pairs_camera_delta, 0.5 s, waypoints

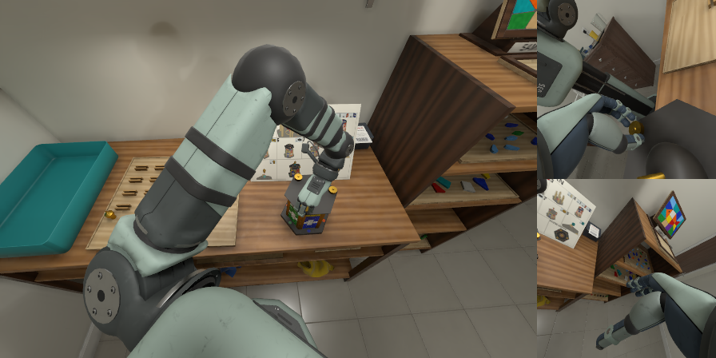R 402 94 257, 1 60 80, 55 -67 50, 81, tips 13 -10 103, 18 89 104, 3 90 105, -11 90 102. L 104 82 583, 1 62 79, 59 -64 49, 23, tips 13 -19 105, 20 -54 105, 5 -53 105, -8 -36 47. Base. Head 33 53. Camera 685, 0 -60 -80

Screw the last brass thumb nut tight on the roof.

R: position x=-1 y=-1 z=+1 rotation rx=-0.1 ry=+0.1 rz=+0.0 | L: position x=-1 y=-3 z=-6 rotation rx=+0.0 ry=-31.5 rz=-41.0 grip=+12 thumb thumb_x=-1 thumb_y=+3 thumb_z=-1 index index_x=+0 index_y=-8 index_z=+0 middle middle_x=+0 middle_y=-9 middle_z=+0 ring ring_x=+0 ring_y=+1 ring_z=+4 | base forward=+0 left=+0 turn_left=+0.0
